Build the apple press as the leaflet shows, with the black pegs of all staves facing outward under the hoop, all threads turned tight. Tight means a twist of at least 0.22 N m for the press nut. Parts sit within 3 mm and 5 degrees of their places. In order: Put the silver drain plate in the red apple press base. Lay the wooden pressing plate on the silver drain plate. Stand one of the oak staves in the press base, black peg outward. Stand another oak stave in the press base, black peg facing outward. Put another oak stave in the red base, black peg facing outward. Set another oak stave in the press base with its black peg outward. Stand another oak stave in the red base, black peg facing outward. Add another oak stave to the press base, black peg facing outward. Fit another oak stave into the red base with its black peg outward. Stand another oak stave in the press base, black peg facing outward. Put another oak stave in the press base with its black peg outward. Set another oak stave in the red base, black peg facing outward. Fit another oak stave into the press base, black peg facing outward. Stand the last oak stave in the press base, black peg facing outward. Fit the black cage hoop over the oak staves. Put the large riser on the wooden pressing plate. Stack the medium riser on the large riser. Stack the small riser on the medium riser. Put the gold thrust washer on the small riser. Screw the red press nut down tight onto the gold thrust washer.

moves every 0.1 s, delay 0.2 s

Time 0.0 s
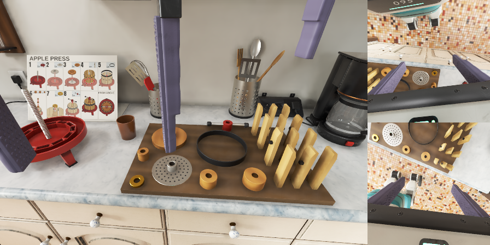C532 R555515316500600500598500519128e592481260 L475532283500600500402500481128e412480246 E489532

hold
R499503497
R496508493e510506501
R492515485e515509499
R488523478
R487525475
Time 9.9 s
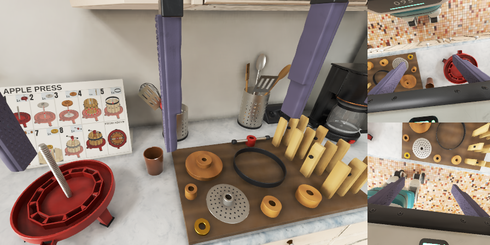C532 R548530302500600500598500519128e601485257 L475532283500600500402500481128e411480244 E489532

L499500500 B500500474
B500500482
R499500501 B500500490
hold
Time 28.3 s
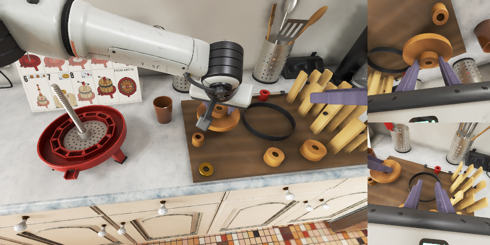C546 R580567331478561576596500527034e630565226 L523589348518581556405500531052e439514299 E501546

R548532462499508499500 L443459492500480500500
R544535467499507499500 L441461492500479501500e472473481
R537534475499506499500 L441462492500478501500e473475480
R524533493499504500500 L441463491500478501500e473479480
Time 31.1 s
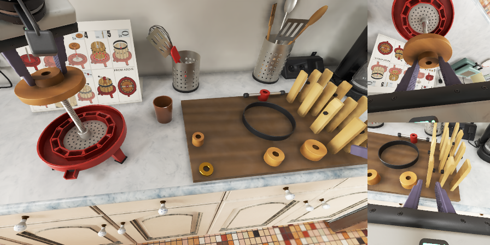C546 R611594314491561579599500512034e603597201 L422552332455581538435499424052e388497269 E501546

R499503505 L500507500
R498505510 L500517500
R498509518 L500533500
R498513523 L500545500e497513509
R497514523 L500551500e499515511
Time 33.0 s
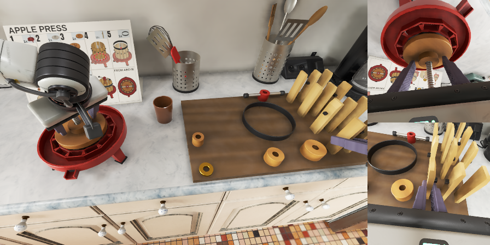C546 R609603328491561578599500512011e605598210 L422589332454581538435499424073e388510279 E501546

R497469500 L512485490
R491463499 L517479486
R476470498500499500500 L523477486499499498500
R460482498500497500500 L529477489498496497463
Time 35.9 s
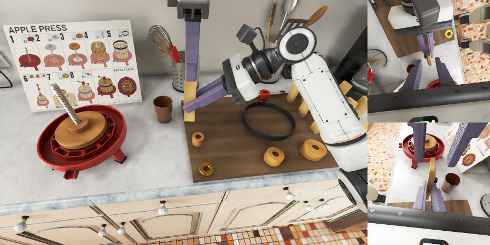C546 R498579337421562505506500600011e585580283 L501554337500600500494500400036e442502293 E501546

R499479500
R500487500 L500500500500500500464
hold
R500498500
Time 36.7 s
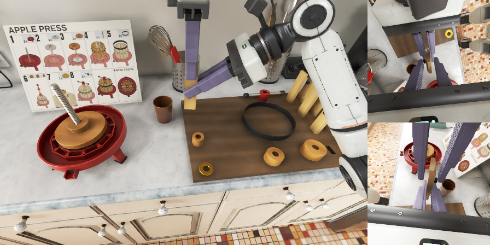C546 R498568337421561505507500600011e584575287 L501554337500600500494500400018e442502293 E501546

hold
R500500500501500500523
hold
hold
hold
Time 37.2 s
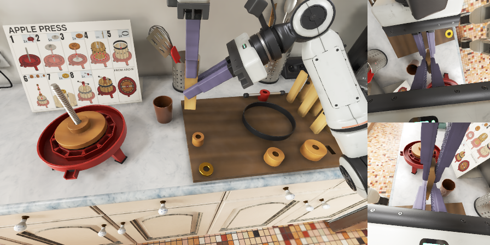C546 R498568337421561505507500600011e584575287 L501555337500600500494500400011e442502293 E501546

hold
R500500500500500500500
R502500500 L499500500
R508500500 L493500501
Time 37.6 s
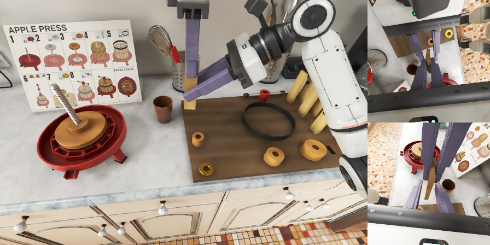C546 R498568337421561505507500600034e584575287 L500554337500600500494500400011e442502293 E501546

R517501499 L483500502500498500500
R533503496500504500500 L468501508500493499500
R548506494500509500500 L455503514500487500500
R557510492500515500500 L447504519500481500500
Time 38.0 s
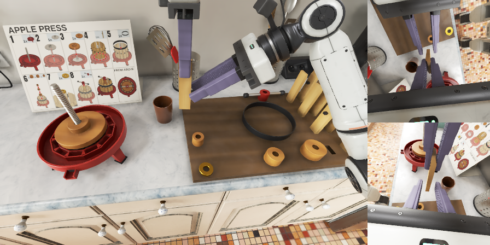C546 R502568337421561506507500600034e587575286 L497555338500600500495500400011e438502294 E501546

R562514490500520500500 L444505523500477500500
R563515490499522500500e542512443 L442505524500476500500e472502496
R563515489499523500500e536508440 L441505524500475501500
R564515489499523500500e531505437 L441504525500475501500
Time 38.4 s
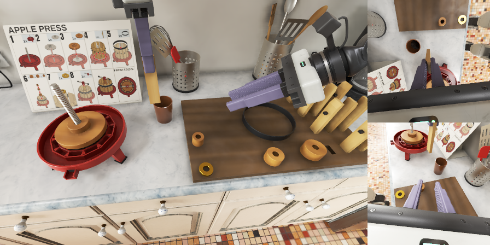C546 R529573333425561526533500595034e604580269 L472557347501600500526499403011e423503293 E501546

R565516489500523500500e523503436 L441505523500476501500
R565516489500523499500e512507439 L440505519500475501500
R566516489499523499500e500512446 L440505511500474500500
R566516489499523500500e491517453 L443506492500474500500
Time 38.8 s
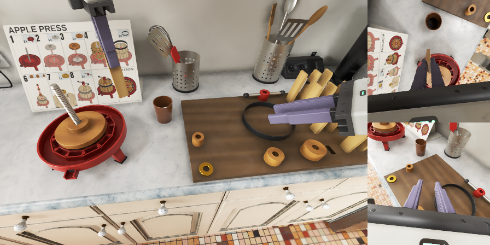C546 R557579328438561550563500578034e618583241 L446559357500600499559499420011e414505292 E501546

R567516488499523500500e485519459 L447507474500475501500
R568516487499523500500 L453505465500479501500
R568517487499523500500 L458504465500483500500
R565517487499523500500 L466504471499490500500
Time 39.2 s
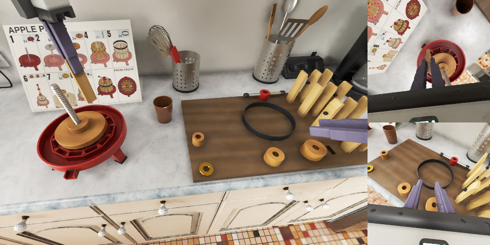C546 R585585323458561567585500552034e615590220 L422562352500600500585500448011e398507285 E501546

R560516488500521500500 L474504478
R551514490500518500500 L483503485
R540511491499514500500 L490501491500500500500
R527507494499510500500 L495500496
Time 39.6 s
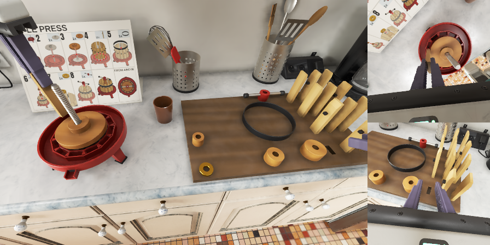C546 R612592317481561577597500524034e608595209 L408564340501600500591499459011e382509272 E501546

R516504497499506499500
R508503498
R502501499500501500500
R500501500
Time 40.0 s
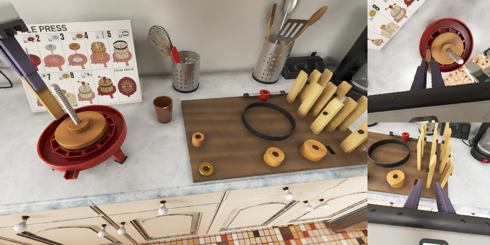C546 R622594315491562578599500512034e605596206 L406564338501600500591499459011e379510270 E501546

hold
hold
hold
R499502505 L501505499
R499505511 L501510499
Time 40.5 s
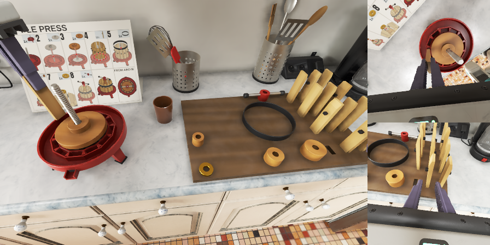C546 R622594315491562578599500511034e605597206 L406564338501600500591499459011e379510270 E501546

R498510519 L500516499
R497513523 L500518500
R497513523 L500517500
R498512520500500500466 L501515500
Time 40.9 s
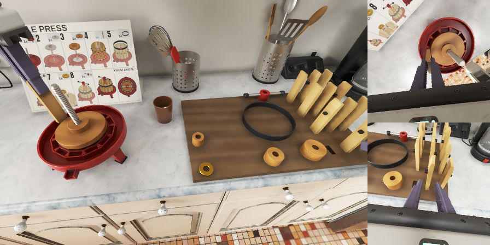C546 R622597320491562578599500511034e606597208 L407568338500600500591500459011e378511269 E501546

R498509514 L500511500
R499506509 L500508500500500500500
L500505500
hold
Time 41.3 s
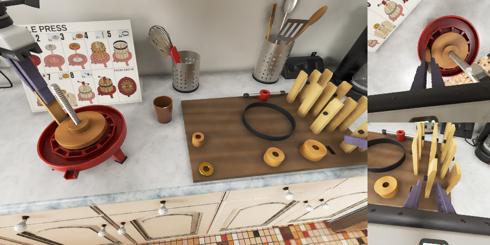C546 R621602328491562578599500511034e607597213 L407574338500600500591500459011e377514269 E501546

hold
hold
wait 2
R500494500 L500499499500500500516
R500486500
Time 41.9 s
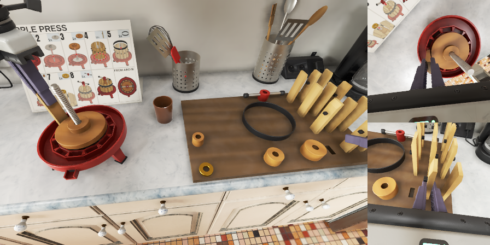C546 R621603329491562578599500511011e607597214 L407576338500600500591500459011e377514269 E501546

R499475500 L500500500
R496467500 L500499500
R486470499 L500492500
R474477497 L500482500
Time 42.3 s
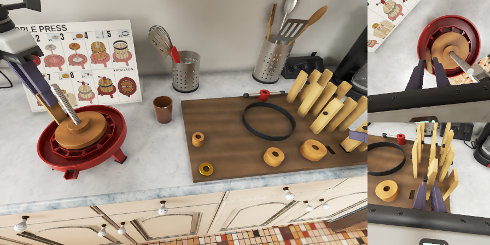C546 R621597329491562578599500511011e609595215 L407575338500600500591500459027e377514269 E501546

R461487496 L501466499e507485500
R451495496501499500500 L502455496500499500500e509479498
R446498500501498500500 L510460484500496500500e503483492
R444497505500497501500 L518473469500493500500
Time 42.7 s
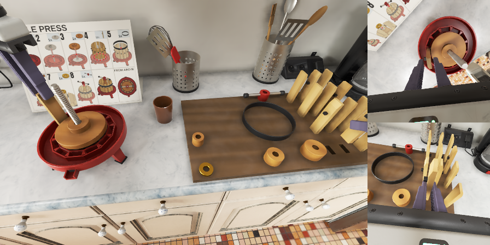C546 R610586328492562578599500511011e612593217 L407567338500600500591500459027e378511269 E501546

R444496512500495501500e503497527 L525486456500490500500
R445496518500494500500e503496536 L531496447499487500500
R446496521500494500500e501495542 L536500444499486500500
R446496522500494501500e495497546 L541501449499485500500
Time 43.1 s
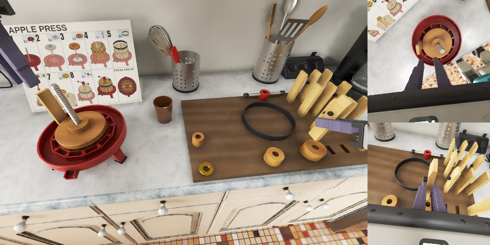C546 R586585330489561578599500514011e612593224 L414554326500600501595500468027e376506263 E501546

R445496521500493501500e486501547 L550501467499484499500
R445496519500493501500e479503546 L559501488499483499509
R444496515500493500500e474504543 L563501509499484499500
R443496509500493500500 L562501525499485499500
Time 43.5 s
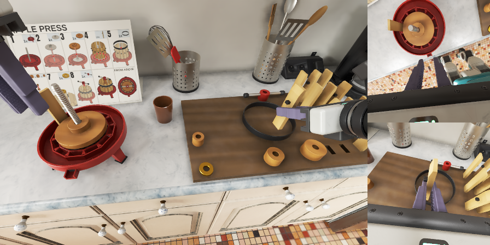C546 R562584339482562577597500523011e610592244 L432554306500600501600501490027e376502258 E501546

R442496503500493501500 L561501532499486499500
R442496499500493501500 L561501534500487499500
R442496496500494500500 L561501534501487499500
R444496494500494500500 L561501534501486499500
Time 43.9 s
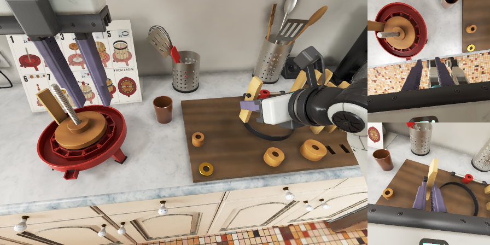C546 R541582344476562575595500531011e597593261 L454554312499600500599501511036e396492272 E501546

R449496493500494501500 L558501533501487498500e562500522
R455497494500495501500 L555501531501488499500
R463497495500496501500 L546501526501490499500
R471498496500497500500 L536501520501492499500
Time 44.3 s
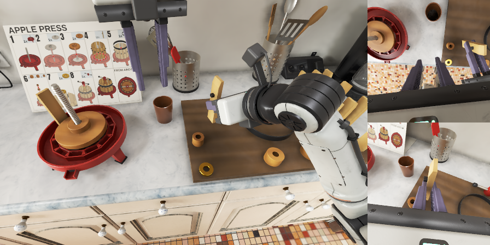C546 R514581341469562572592500540011e582594273 L483554327499600499595501532036e422490284 E501546

R481498497500497500500 L524501514501495499500
R489499499 L515501509501497499500
L507501505
R498500500
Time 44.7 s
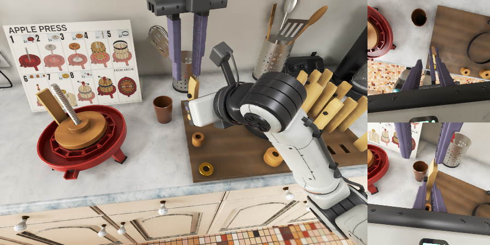C546 R501580340465562571590500544011e573593277 L499554336500600499590501544036e441494289 E501546

hold
hold
R501493500
R501486500
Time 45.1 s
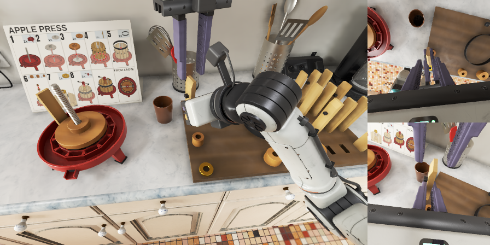C546 R499580340465562570589500545011e572593278 L500555337500600500589500545036e443495289 E501546

R501478500501500499500
R500475500
R500480500500500500500
R500488501 L500500500500500500464
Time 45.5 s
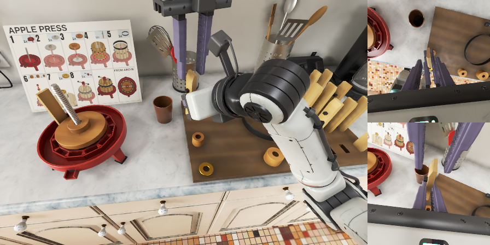C546 R500574340465561571589500545011e571590281 L500555337500600500589500545036e443495289 E501546

R500494500
R500498500
hold
hold
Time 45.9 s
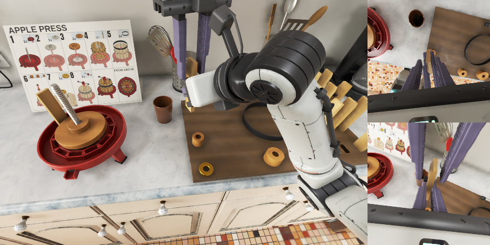C546 R500568340465562571589500545011e568586285 L500555337500600500589500545036e443495289 E501546

hold
R500500500500500500523
hold
hold
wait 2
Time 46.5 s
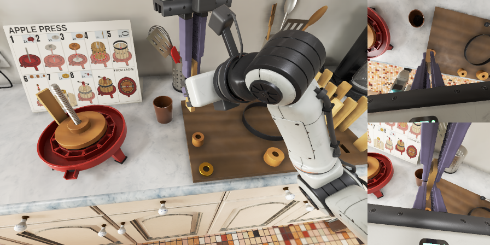C546 R499568340465561571589499545011e568586285 L500555337500600500589500545011e443495289 E501546

hold
R501500499 L500499501
R504500493 L496499507
R510501486 L490500510
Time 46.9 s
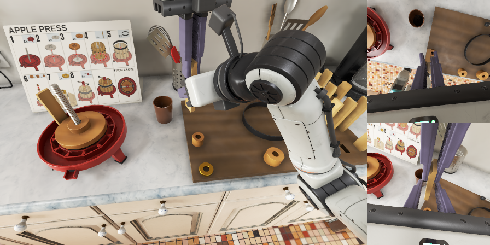C546 R499568340465561571589499545034e568586285 L500555337500600500590500545011e443495289 E501546

R522503483500501500500e522503493 L480502503500501500500
R536505486500502500500e546495490 L469502492500503500500
R550508498500503500500e561493480 L458502478500505500500
R560511509499505500500e559499468 L451503468500506500500
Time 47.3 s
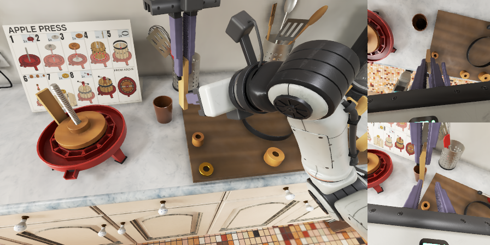C546 R505568335465561571590500544034e573587283 L496555339500600500590500544011e440495289 E501546

R565513511499505500500 L448504463499506500500
R566513508500505500500 L447504461499506500500
R567514501500506500500 L446504461499506501500
R567514494500506500500 L446504462499507501500e447505468
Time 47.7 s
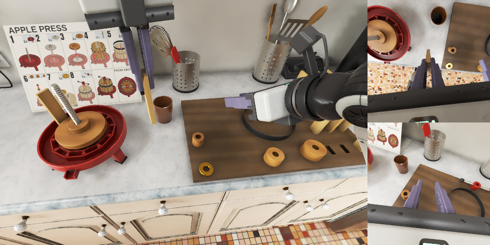C546 R529573336469562573592500539034e598586270 L476556327501600501593499537011e415491282 E501546

R567513489500506499500e532497435 L447504462499507501500e450510465
R566513486500506499500e520500436 L446504464499506501500e452517464
R565514485500506499500e508506439 L445505474499506501500e457523466
R566514485500506500500e496511446 L444505487498507501500
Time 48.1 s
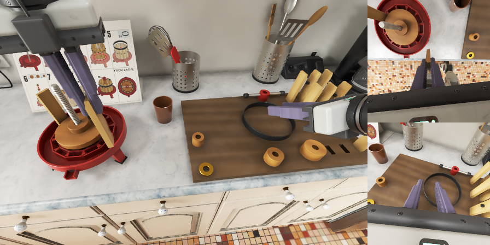C546 R562579334476561575595500531034e615586243 L450559309501600501597499526011e390493268 E501546

R567515485500506500500e488513455 L446505510499507501500
R567516485499506499500e486513464 L448506530499506501500
R567516485499506499500 L452506538499506502500
R566516485499506500500 L456505538500505502500
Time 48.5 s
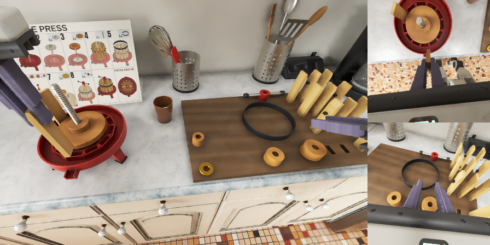C546 R590585327481561577597500524034e615589219 L427561308501600500599499516011e373504256 E501546

R564515484499506500500 L463504532
R559514485499506500500 L470503525501501501500
R549512488500505500500 L480502518
R538510491500504500500 L488501511
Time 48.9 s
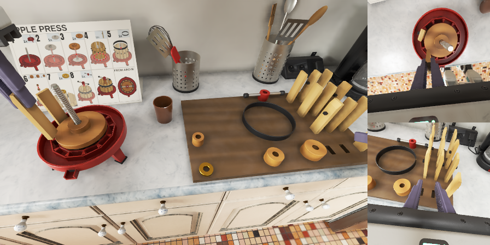C546 R615590321486561578599500517034e611592209 L411563320501600499599499511011e372509258 E501546

R526508493 L494500505
R516505496499502500500 L498500502
R507502498
hold
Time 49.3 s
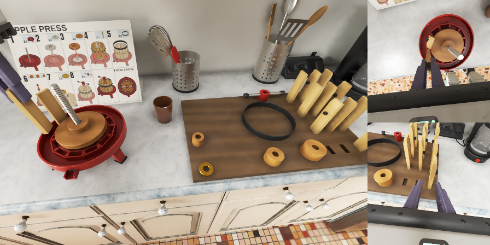C546 R632594317490561579599500512034e610592207 L405564326500600500599500510011e372509259 E501546

hold
hold
hold
R500503505 L501503505
R499507510 L501507509
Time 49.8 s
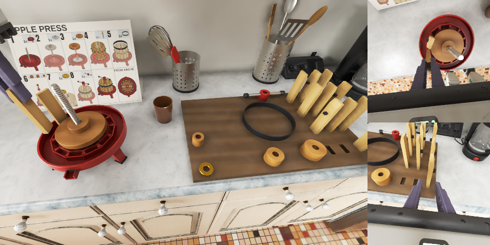C546 R634594316491562578599500511034e610592207 L405564326500600500599500510011e373509259 E501546

R498512518 L500514508
R498515522 L500519504
R498514522 L500519501
R498512520501500500466 L500517500e498503499
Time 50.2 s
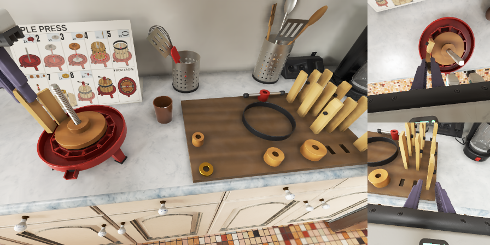C546 R633597321491562578599500511034e611592209 L405567328500600500599500510011e373510261 E501546

R498509514 L500513500
R499505508 L500509500
R500502504 L500505500
hold
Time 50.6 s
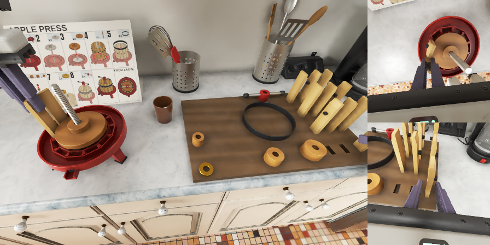C546 R633602329491561578599500511034e611593214 L405574329500600500599500510011e373512261 E501546

hold
hold
hold
R500493500 L500500500500500500516
R499484500
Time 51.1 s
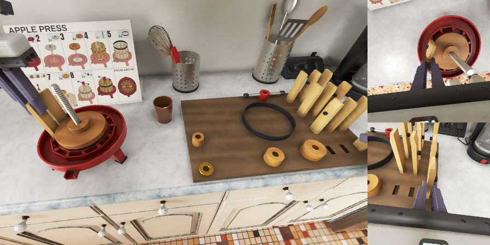C546 R633603330491561579599500511011e612593214 L405576329500600500599500510011e372512261 E501546

R497470499
R492463499 L500499500
R478470498 L500493500
R462483496 L500484500
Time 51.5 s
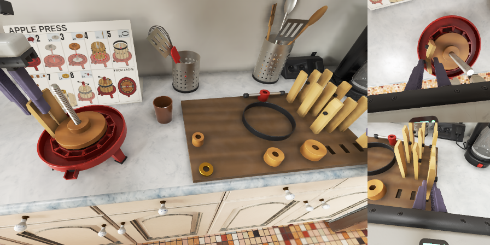C546 R632594330491561579599500511011e614591215 L405576329500600500599500510027e372512261 E501546

R449493494500500500500 L500469500
R440497494 L503457500500499500500
R436497495500497500500 L515457501500494500500
R434497497500492501500 L529464502500488500500e520476510
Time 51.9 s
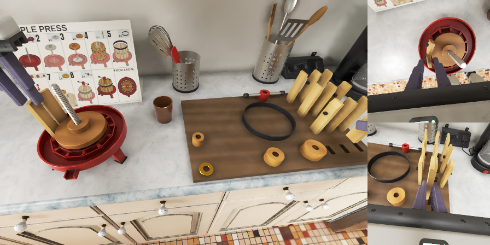C546 R614587328492561579599500510011e614590215 L405566329500600500599500510027e373510261 E501546

R433497502500485501500 L545476504499481500500e526475514
R432496506500479501500 L556486505499476500500e530477518
R432495509500474501500 L561491506500474500500
R431495510500472500500e510487537 L562492506500474500500
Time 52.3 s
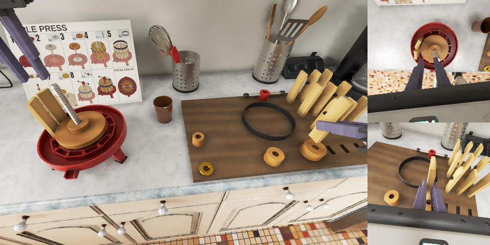C546 R585586328480561576597500525011e614591218 L420552330500600499595500532027e382501266 E501546

R431495510500471500500e505489544 L562493506500473500500
R432494509500471501500e497493550 L562496506500473499500
R433494509500471501500e487499554 L562500506501473499500
R432494508501471501500e476502557 L562503506501474499509
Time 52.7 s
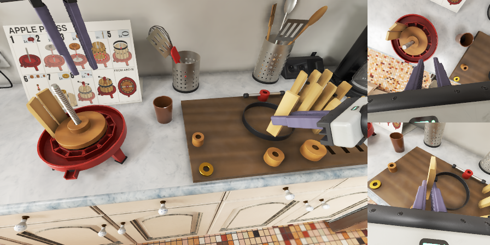C546 R558584331455562564582500557011e618585233 L444549332499600499578501562027e398492274 E501546

R433494508501471501500e468502558 L562506506500474499500
R434494507500472501500e462500557 L561509505500474499500
R438494507500473500500 L557510505500475500500
R443494506501475500500 L551508505501477500500
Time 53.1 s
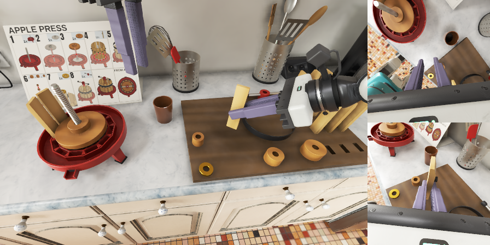C546 R526582335430562536546501589011e609585258 L475550335500600499543501590027e419488281 E501546

R453496505501480501500 L542507504501482499500
R464497503500485501500 L533505503500486499500
R476497502500489500500 L522503502500490499500
R486498502501494500500 L514502501501494500500
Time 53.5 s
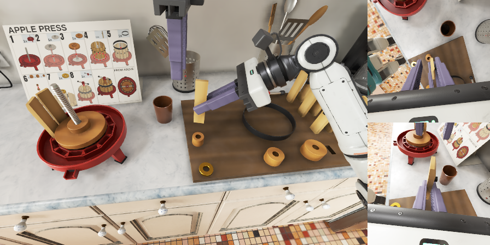C546 R505580337423562513517501599011e592582278 L494553337499600500516500599036e439489285 E501546

R493499501 L506501500
R498499500500499500500 L502500500
hold
R500500500500500500500
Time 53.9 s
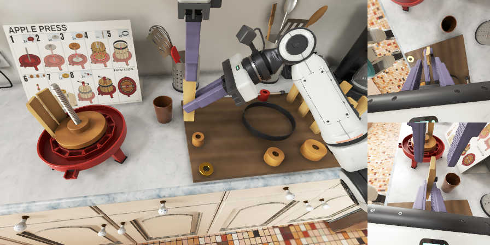C546 R498580337421562505506500600011e586580283 L501554337499600500506500600036e446491286 E501546

hold
hold
R502494501500500501500
R504487501
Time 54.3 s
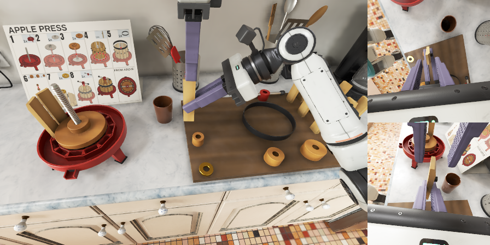C546 R498579337422562504506500600011e586580283 L501554337500600500506500600036e446491286 E501546

R503479501
R501475500
R500480500
R500488500 L500500500500500500464
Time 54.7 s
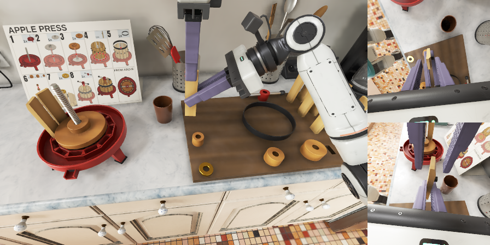C546 R499573338421561504506500600011e586578285 L501554337500600500506500600036e446491286 E501546

R500494500
hold
hold
hold
